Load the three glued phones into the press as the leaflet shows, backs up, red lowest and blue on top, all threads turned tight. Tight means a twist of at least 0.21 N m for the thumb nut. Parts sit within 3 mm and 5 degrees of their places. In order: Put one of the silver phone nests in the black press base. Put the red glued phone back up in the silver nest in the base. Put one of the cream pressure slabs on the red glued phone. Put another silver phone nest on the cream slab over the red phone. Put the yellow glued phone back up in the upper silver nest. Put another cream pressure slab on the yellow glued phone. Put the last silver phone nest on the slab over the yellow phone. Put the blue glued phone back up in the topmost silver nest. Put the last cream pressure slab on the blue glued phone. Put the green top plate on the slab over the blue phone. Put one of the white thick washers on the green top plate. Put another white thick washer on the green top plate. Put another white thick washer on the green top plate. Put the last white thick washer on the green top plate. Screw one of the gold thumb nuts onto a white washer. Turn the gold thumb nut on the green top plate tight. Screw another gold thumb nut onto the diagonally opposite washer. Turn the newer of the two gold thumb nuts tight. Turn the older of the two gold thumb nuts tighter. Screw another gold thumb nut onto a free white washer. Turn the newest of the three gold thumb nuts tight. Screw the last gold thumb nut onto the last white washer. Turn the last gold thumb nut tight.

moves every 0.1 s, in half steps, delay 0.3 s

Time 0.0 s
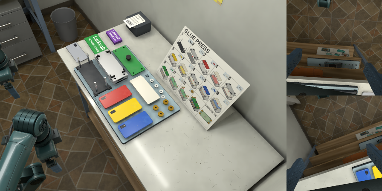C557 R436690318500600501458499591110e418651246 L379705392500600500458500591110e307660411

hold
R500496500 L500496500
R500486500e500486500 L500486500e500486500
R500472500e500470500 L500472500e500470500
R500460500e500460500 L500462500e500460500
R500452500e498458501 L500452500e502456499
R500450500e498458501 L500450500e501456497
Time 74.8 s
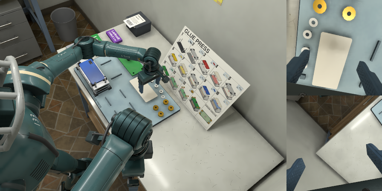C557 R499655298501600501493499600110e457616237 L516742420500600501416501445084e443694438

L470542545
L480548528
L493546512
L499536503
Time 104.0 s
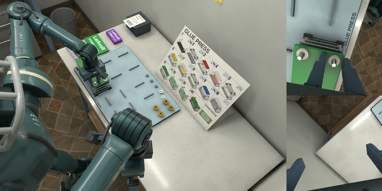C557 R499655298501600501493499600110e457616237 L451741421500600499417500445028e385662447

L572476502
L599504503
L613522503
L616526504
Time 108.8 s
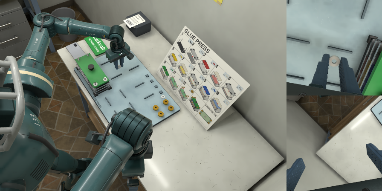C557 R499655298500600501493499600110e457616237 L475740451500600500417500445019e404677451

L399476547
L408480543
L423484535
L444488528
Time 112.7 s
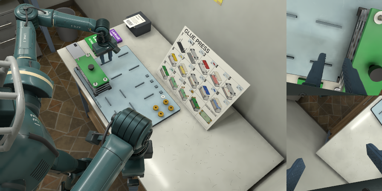C557 R499655298501600501493499600110e457616237 L465737453499600500416499445031e390665449

L607518444
L607520444
L606520443
L606518443
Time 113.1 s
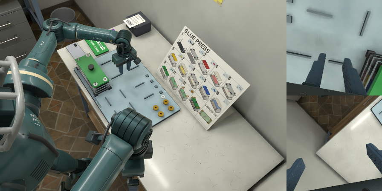C557 R499655298501600501493499600110e457616237 L489741441499600500417500445031e412683451

L607518444
L606518446
L595518451
L583516456
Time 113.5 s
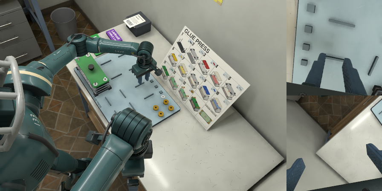C557 R499655298501600501493499600110e457616237 L513745429499600500417500445031e436695442

L558510471
L535506484
L515504494
hold
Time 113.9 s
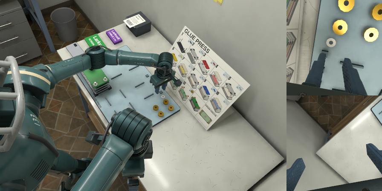C557 R499655298501600501493499600110e457616237 L533748419499600501416500445031e457698427

hold
hold
hold
hold
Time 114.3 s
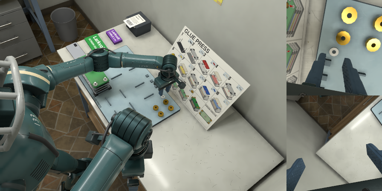C557 R499655298501600501493499600110e457616237 L536749417500600501416501445031e461697423

L500510500
L500524500
L500536500
L500542500
L500536500
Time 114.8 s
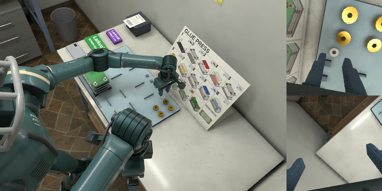C557 R499655298501600501493499600110e457616237 L536751417500600501416501445031e461698423

L502522499500500500493
L500508500
L500504500500500500493
L501500502500500500493
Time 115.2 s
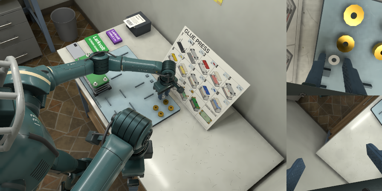C557 R499655298501600501493499600110e457616237 L536758417500600501416501445031e461700422

L500500500
L500500500500500500493
hold
L500500500500500500493
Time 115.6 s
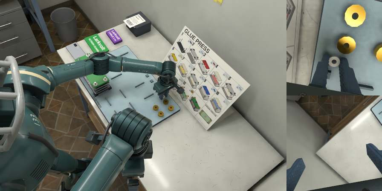C557 R499655298501600501493499600110e457616237 L536759417500600501416501445019e461701421

L500496500500500500504
L498486501
L494474502
L475468510
L453468520
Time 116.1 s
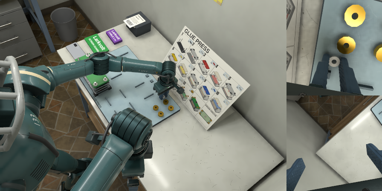C557 R499655298501600501493499600110e457616237 L536759417500600501416501445019e461701421

L425472532
L403472539
L391470542
L391470542
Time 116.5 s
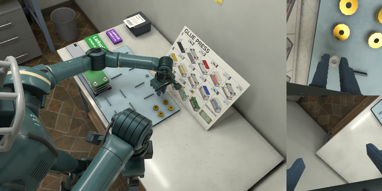C557 R499655298501600501493499600110e457616237 L530753420500600501416501445019e456699427

L391470542
L392470544
L392470544
L389470543
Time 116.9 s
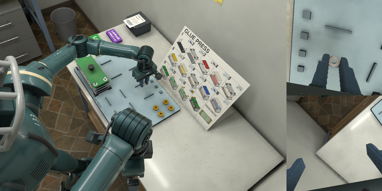C557 R499655298500600501493499600110e457616237 L508746428500600501416501445019e434695443

L391470542
L392470544
L392470544e392410483
L390470545
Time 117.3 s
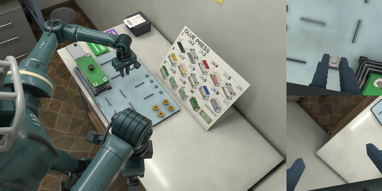C557 R499655298500600501493499600110e457616237 L483740438500600501416500445019e410682451

L392470544
L390468545
L391468542
L395474542e421466447
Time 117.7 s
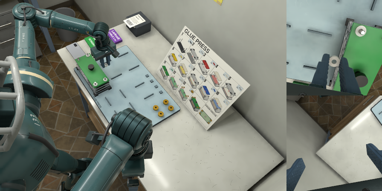C557 R499655298500600501493499600110e457616237 L459733447500600500417500445019e386662448

L411490536
L430510528
L459522518
L484526508
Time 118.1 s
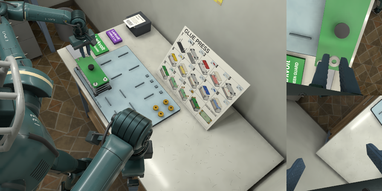C557 R499655298501600501493499600110e457616237 L435727456500600500417500445019e367650436

L497518502
hold
hold
hold
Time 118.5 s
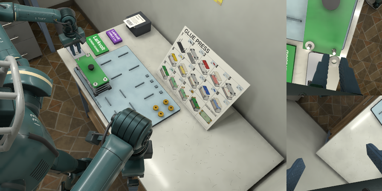C557 R499655298501600501493499600110e457616237 L425730460499600499417499445019e361648432

hold
L500512500
L500524500
L500528500
L500524500
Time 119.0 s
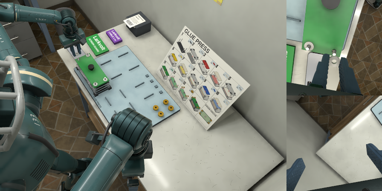C557 R499655298501600501493499600110e457616237 L425731461499600500417499445019e362649432

L502522499
L502520499
L500520500
L500518500
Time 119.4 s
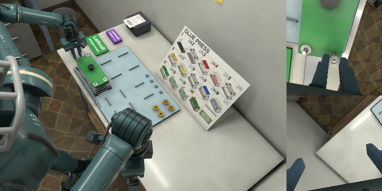C557 R499655298501600501493499600110e457616237 L425737460499600500417499445019e363650434

L500512500
hold
hold
hold
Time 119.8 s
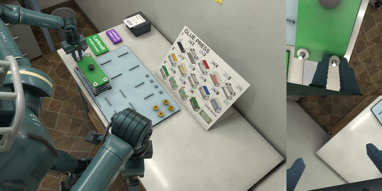C557 R499655298501600501493499600110e457616237 L425741460499600500417499445019e364650435

L500500500500500500510
L500500500500500500509
hold
hold
L500492500
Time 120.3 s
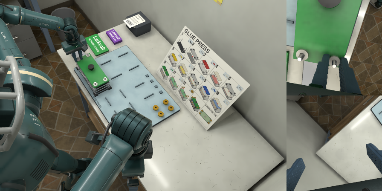C557 R499655298501600501493499600110e457616237 L425741460499600500417499445022e365650435

L500480500
L503462498500498500500e489496491
L510438493500492500500e487494487
L529434483500480500510
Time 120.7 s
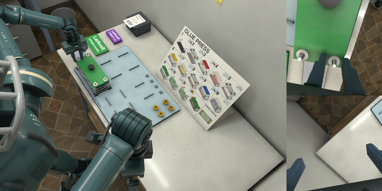C557 R499655298501600501493499600110e457616237 L425741460499600500417499445028e364650435

L552452467500464500500
L570480457500452500500
L578504452500448500500
L582518450500446500500
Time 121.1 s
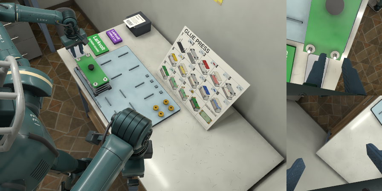C557 R499655298501600501493499600110e457616237 L428729459499600500421500439034e363649433

L582520450499444498500
L582520450499442498500e567548542
L582520450500442500500
L581520452500444500500
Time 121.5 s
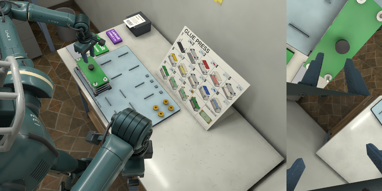C557 R499655298501600501493499600110e457616237 L445728449499600500449500414038e374650440

L581520452500444500500
L580520451502444499500
L580520451502444499500
L582518450499444498500
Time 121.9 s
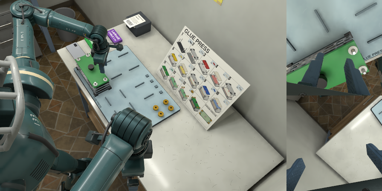C557 R499655298501600501493499600110e457616237 L463733438499600500490500401038e390663449

L583518451499442498500
L583520451500444500500
L583520448500444500500
L581520448502444499500
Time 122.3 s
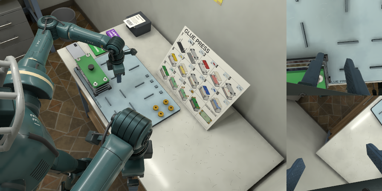C557 R499655298501600501493499600110e457616237 L481737427500600500532500405038e410683451

L582520450502444499500
L580520451500444500500
L580520451499444498500
L577518453499448498500
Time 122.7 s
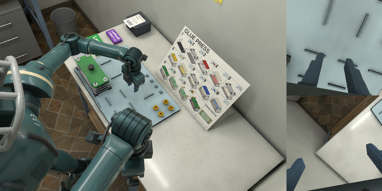C557 R499655298501600501493499600110e457616237 L499741416500600500568500427038e431698443

L569516459500454500500
L552512467502464499500
L534508479502478499500
L518504490499488498500
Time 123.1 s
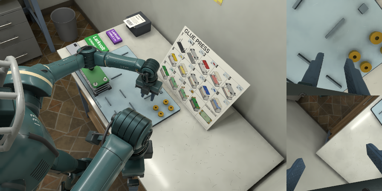C557 R499655298501600501493499600110e457616237 L517745405500600500592500461038e448705431

hold
hold
hold
hold
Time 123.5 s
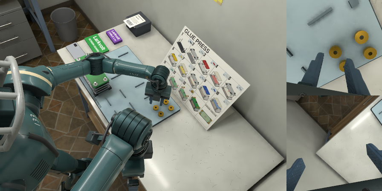C557 R499655298501600501493499600110e457616237 L526747400500600501598500480038e456706424

hold
L500510500
L502520499
L502530499
L500534500
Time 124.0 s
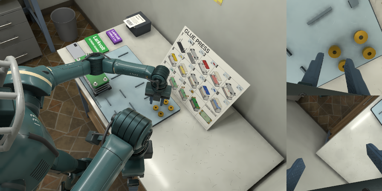C557 R499655298501600501493499600110e457616237 L526747400501600500598499480038e455706424

L500528500
L500520500
L500518500
L500514500500500500493
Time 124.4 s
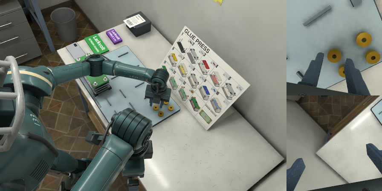C557 R499655298501600501493499600110e457616237 L526753400501600500598500480038e455708424

L500508500
hold
L500500500500500500493
hold
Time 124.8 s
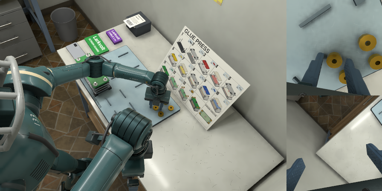C557 R499655298501600501493499600110e457616237 L526757400501600500598499480038e454709423

L500500500500500500493
hold
L500500500500500500493
L500498500500500500504
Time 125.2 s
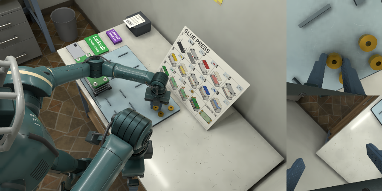C557 R499655298501600501493499600110e457616237 L526757400501600500598499480027e454709423

L500488500
L497474502500498500500
L482468510500490500500
L464466517500482500500
L440466529500472500500
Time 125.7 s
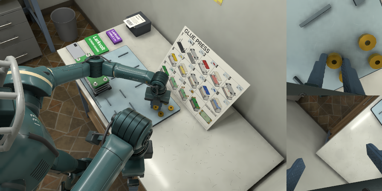C557 R499655298501600501493499600110e457616237 L526756400501600500598500480027e454709423

L421464537501462502500
L413466539499458503500
L413466542498456501500
L413464542500456500500
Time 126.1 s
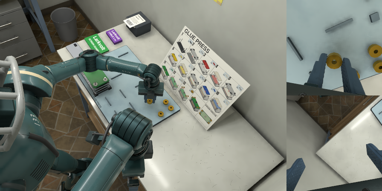C557 R499655298500600501493499600110e457616237 L515748405501600501600499497027e448707430

L412464541499456503500
L410464542499456503500
L411464543498456501500
L411464543498458501500
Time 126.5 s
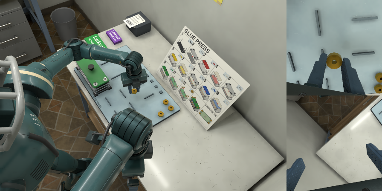C557 R499655298500600501493499600110e457616237 L496740414501600501595499530027e431703442

L412464541500458500500
L420466535500460500500e410352498
L435472529498466501500
L455480523498476501500
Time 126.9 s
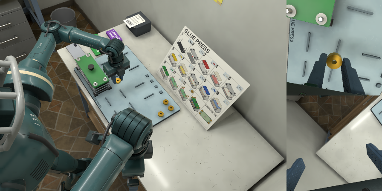C557 R499655298500600501493499600110e457616237 L476733423500600500581500559027e410685451

L471488515500486500500
L487496506500494500500
hold
hold
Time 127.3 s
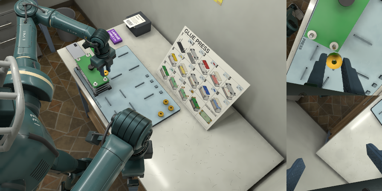C557 R499655298501600501493499600110e457616237 L463727429500600500565500576027e393659448

hold
hold
L500510500500496500500
L498522501500490500500
L498530501500484500500
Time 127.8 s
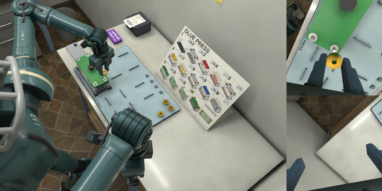C557 R499655298501600501493499600110e457616237 L462727429500600500564500577027e391657448

L500534500500482500500
L500530500500488500500
L500520500500494500500
L500516500
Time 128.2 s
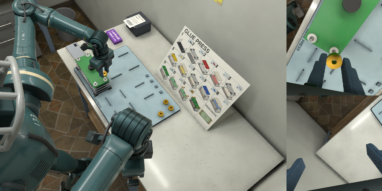C557 R499655298501600501493499600110e457616237 L462731429500600500558500581027e392657448

L500516500500508500500
L500510500500550500500
L500502500500594500500
L500500500500614500500
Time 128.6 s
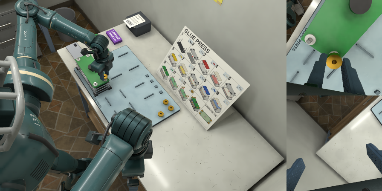C557 R499655298501600501493499600110e457616237 L462736429500600500553500585027e393659448

L500500500500614500500
L500500500500616500500
L500500500502616499500
L500500500502618499500
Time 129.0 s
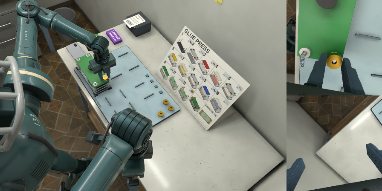C557 R499655298501600501493499600110e457616237 L462738429500600500591500541027e394659449

L500500500500616500500
L500500500500618500500
L500500500500616500500
L500500500500618500500
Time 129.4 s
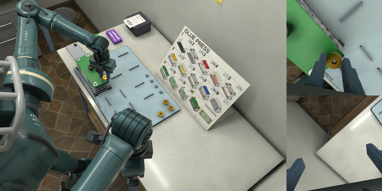C557 R499655298501600501493499600110e457616237 L462738429500600500590500456027e394660449

L500500500500616500500
L500500500500616500500
L500500500500618500500
L500500500500616500500
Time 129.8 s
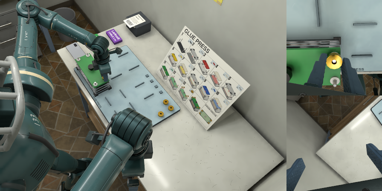C557 R499655298501600501493499600110e457616237 L462738429500600500522500402027e394660449

L498500501500616500500e500506500
L498500501500616500500
L500500500500616500500
L500500500500616500500
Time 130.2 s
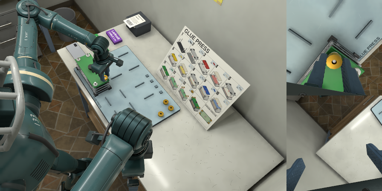C557 R499655298501600501493499600110e457616237 L462738429500600500438500421027e394660449

L500500500500618500500
L500500500500618500500
L500500500500616500500
L500500500500618500500
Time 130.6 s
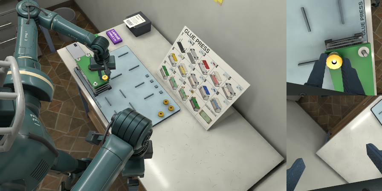C557 R499655298501600501493499600110e457616237 L462738429500600500400500498027e393661449

L500500500500616500500
L500500500500616500500
L500500500500608500500
L500500500500566500500
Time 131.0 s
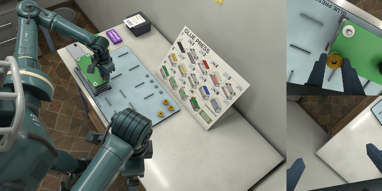C557 R499655298501600501493499600110e457616237 L462738429499600500436500576027e394661449

L500500500500524500500
hold
hold
L500500500500500500510
